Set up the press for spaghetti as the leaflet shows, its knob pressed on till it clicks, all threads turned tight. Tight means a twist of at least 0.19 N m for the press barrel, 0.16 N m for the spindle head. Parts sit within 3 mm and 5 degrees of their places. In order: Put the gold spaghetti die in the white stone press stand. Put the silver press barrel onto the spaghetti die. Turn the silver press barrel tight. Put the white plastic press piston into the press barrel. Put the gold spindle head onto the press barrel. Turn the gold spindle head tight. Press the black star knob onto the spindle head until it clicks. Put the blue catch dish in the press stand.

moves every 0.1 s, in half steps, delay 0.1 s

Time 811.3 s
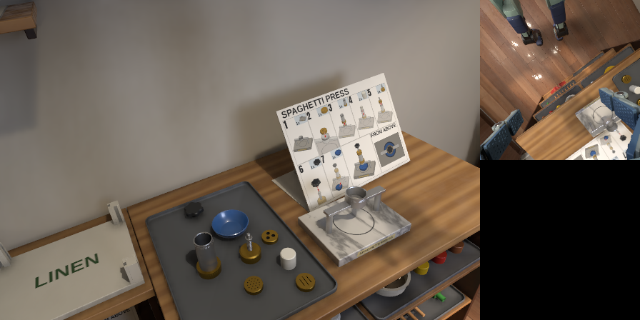C533 R604584348500600499400500495138e615483266

hold
B502502502
B506506507
B513512515
B519518522
B525523528
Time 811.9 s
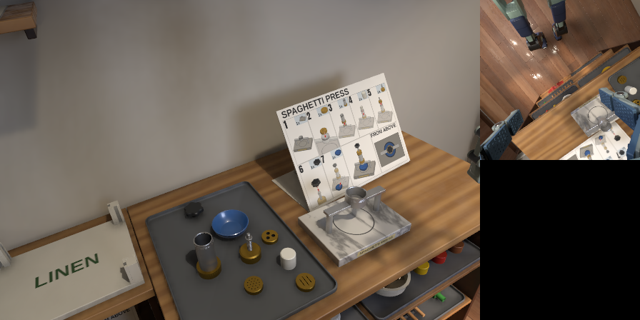C533 R597584350500600499400499492138e612483268

B529528534
B533531538
B536534542
B538536544
B538538545
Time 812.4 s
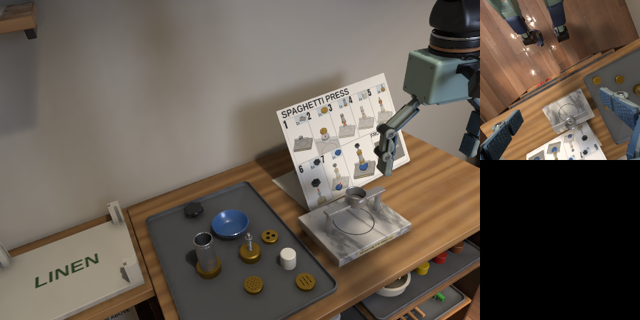C533 R564584362500600499402500478138e592483282

B537537544
B536535543
B534532540
B531530537
B527526531
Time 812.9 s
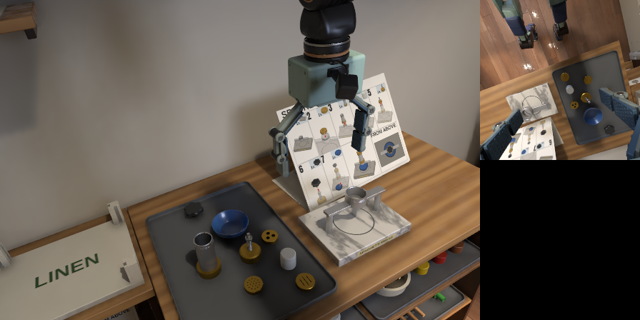C533 R521584370500600499408500462138e559483297

B522521525
B516515519
B511510513
hold
hold
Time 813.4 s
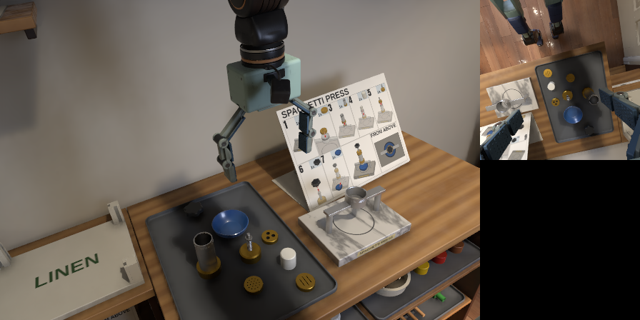C533 R505584371501600499410500456138e548483301

hold
hold
hold
R496518500500496500494
R492538500500494500480
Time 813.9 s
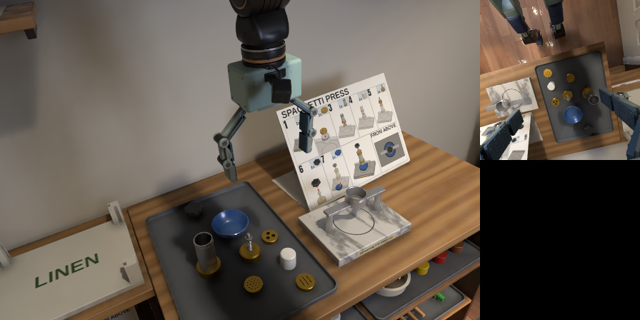C533 R506584371500600499410500456138e549483301

R484566499500488500500
R480586499500484500474
R478598497502482500500
R478602497502482500474
R476604497502482502500
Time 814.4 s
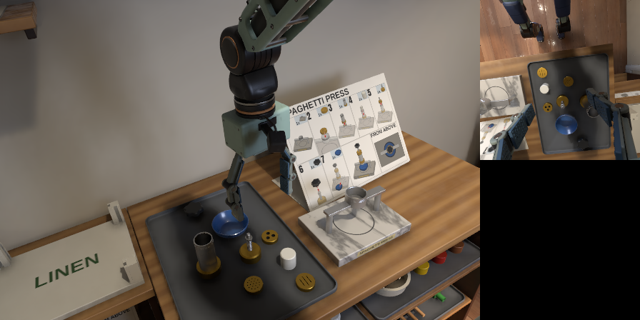C533 R501608370501600499418500443095e538487310

R476606499502482502476
R478604499502482500500
R478604497500482500479
R478602497500484502500
R480596499502488502500
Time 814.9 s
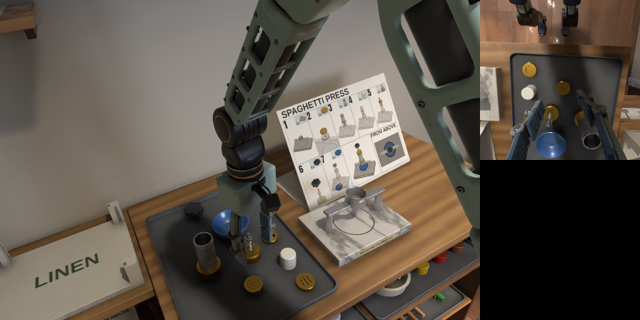C533 R495635369501600499427500431060e527495322

R486574499502492502500
R492550498
R498526500
hold
R500500500
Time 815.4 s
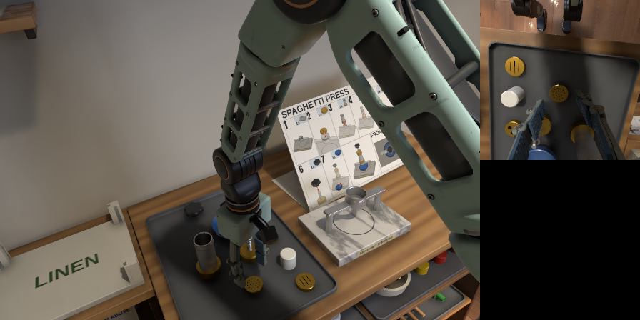C533 R493650369500600500431500428060e519504331

hold
R500502500
R500514502
R502528502
R502542502500502500500
R502548502
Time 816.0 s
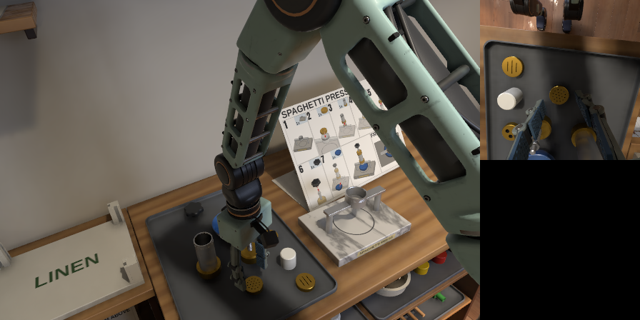C533 R493654369500600500431500428060e518506333

R502542502
R500528502502500500500
R500512500
hold
hold
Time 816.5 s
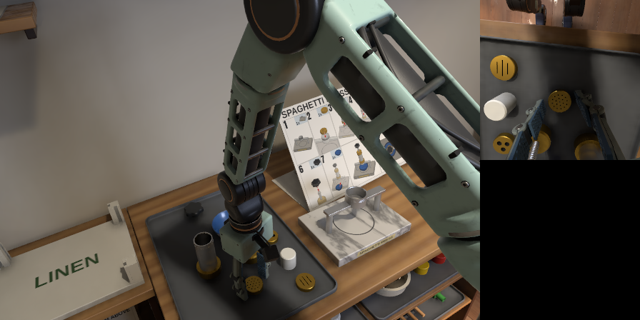C533 R493662370500600501430500428060e515512337

R500500500500500500477
hold
hold
hold
hold
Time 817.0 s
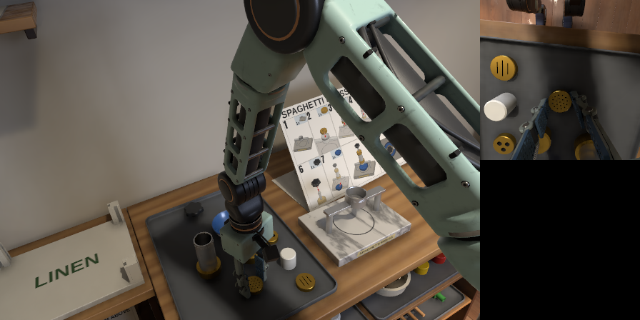C533 R493662370500600501430500428043e515512337

hold
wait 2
R500480500
R502460502500502500500
R512440505500506500500
R528428507500508500500
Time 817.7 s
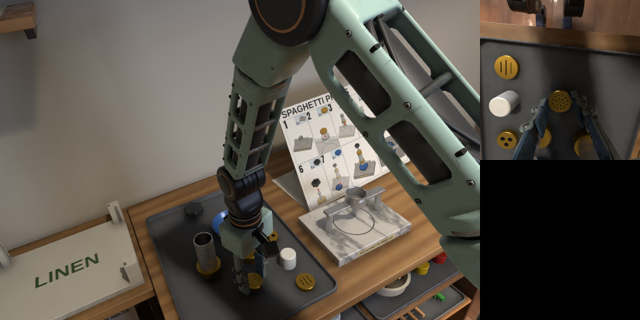C533 R493657370500600501430501429043e516509335

R553428515500510500500
R577434522498510500500
R589444527498510500500
R593446531500512498500
R592450533500512498500
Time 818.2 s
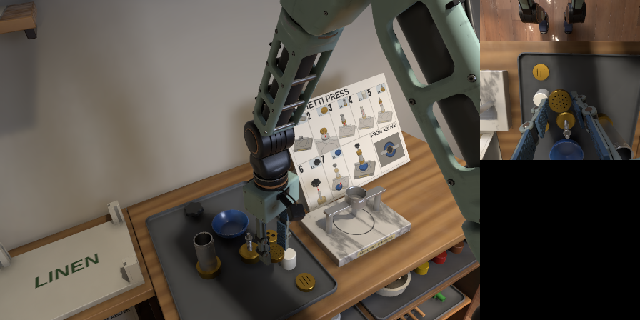C533 R509640375499600501424500435043e531497329

R590450537500512498500
R588450543498512498500
R586448547500512500500
R581450552500512500500
R581450558500512498500
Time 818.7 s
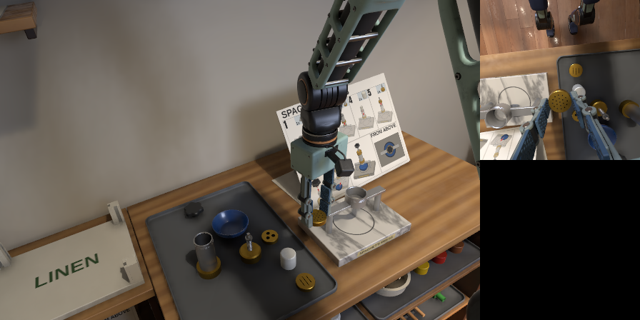C533 R535624387499600500416500445043e546491326

R577452560500512498500
R575454564500512498500e513508519
R573466566500510500500
R569482566500508500500
R550508545
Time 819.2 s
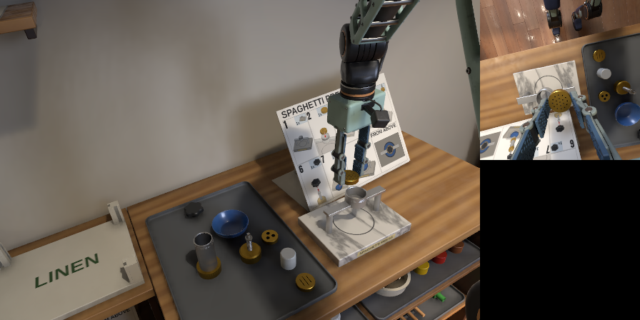C533 R553613403500600500411499453043e550493330

R525528521
R508524508
R500508502502500498500
hold
hold
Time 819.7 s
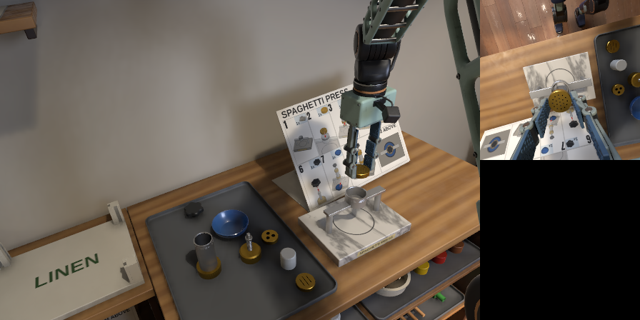C533 R560617409500600500411500455043e552497337

R498510502
R498524502
R498538504
R500544504
R500540502
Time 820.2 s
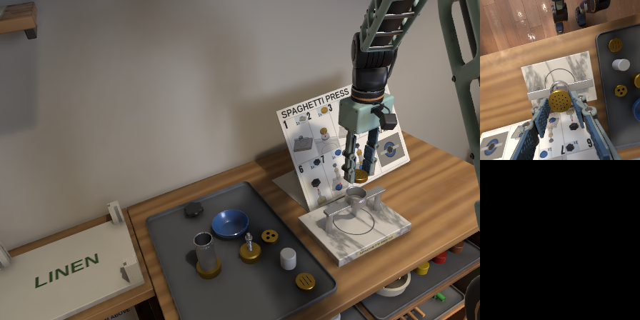C533 R560623410500600500411500455043e551500341

R500530500
hold
R500504498
hold
hold
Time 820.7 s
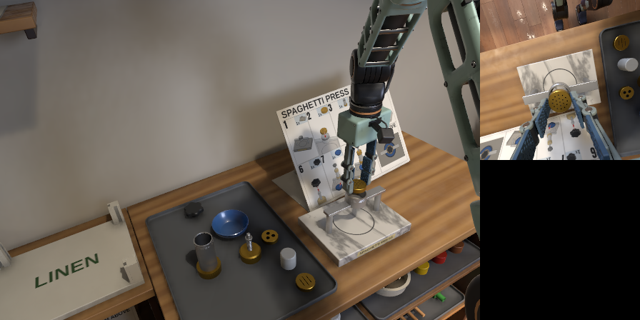C533 R560629410500600500411500455043e551502343

hold
R500502500
R500508500
R500512500
R500510500
R500510500
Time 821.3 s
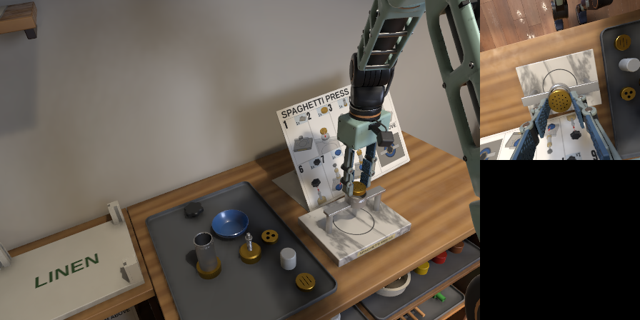C533 R560631410500600500411500455043e551502344

R500510500
R500512500
R500510500500500500513
hold
hold
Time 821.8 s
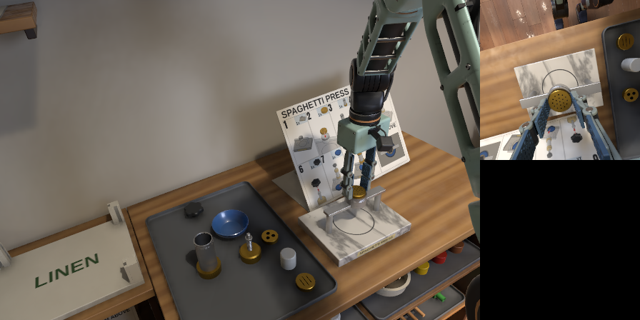C533 R560633410500600500411500455053e551504345

hold
hold
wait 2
R496482498500494500500
R486466495500484500500
R453470487500464500500
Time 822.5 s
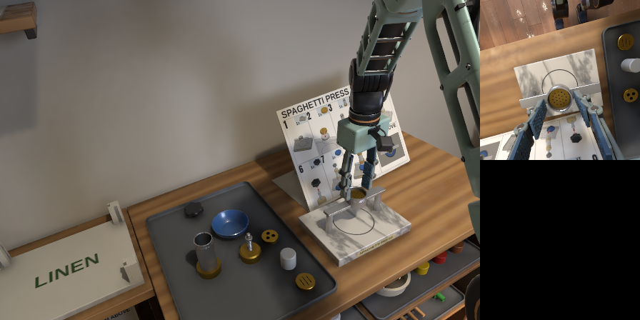C533 R559631410500600500412500452056e551502343

R419488480500446500500
R399496477500438500500
R397498475500436500503
R397500473500436500500
R399500475500436500500
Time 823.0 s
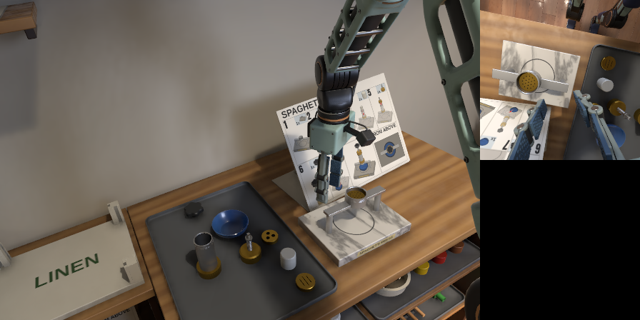C533 R539628404500600501443500418058e547499339

R397500475500436500500
R399500475500438500500
R399500475498438500500
R399500475498436500503
R399500475500436500500
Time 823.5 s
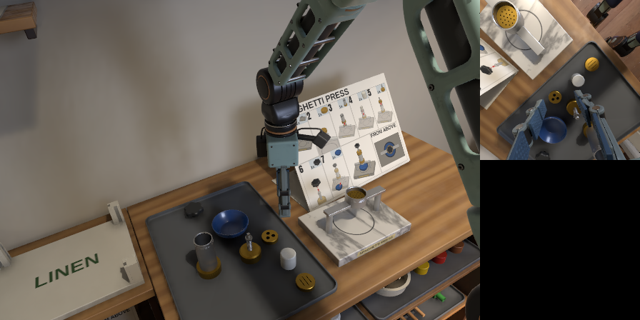C533 R509628396500600500506500400059e538500337

R397500473500436500504
R397500475500438500500e462514502
R397502475500438500505
R397502475500438502500
R405508475500444502500
